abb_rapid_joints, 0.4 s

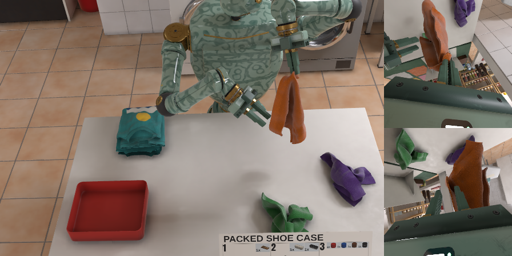R joints 82 9 -43 99 -148 91 161, 581 83 265, 40 74 -54, -88 48 0, 30. L joints 156 32 -98 95 143 -123 76, 528 181 429, 54 17 -82, 30 87 38, 4. Torso joints 208. Base. Camera 1803 -31 1455, -70 -8 -71, -4 100 -8
T_ROB_R: MoveAbsJ [82.2,8.7,-43.2,99.0,-147.8,91.2,160.8], vmax, fine, tool0;
T_ROB_R: g_MoveTo 30.4;
T_ROB_L: MoveAbsJ [155.9,32.4,-98.0,94.8,143.4,-123.2,76.3], vmax, fine, tool0;
T_ROB_L: g_MoveTo 3.5;
Set_torso [208.4];
Set_base [0.0,0.0,0.0];

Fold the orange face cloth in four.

T_ROB_R: MoveAbsJ [81.3,6.2,-44.4,95.6,-149.0,88.6,160.3], vmax, fine, tool0;
T_ROB_L: MoveAbsJ [156.0,32.4,-98.0,94.8,143.4,-123.2,76.5], vmax, fine, tool0;
T_ROB_L: g_MoveTo 0.0;
Set_base [0.1,0.0,0.0];
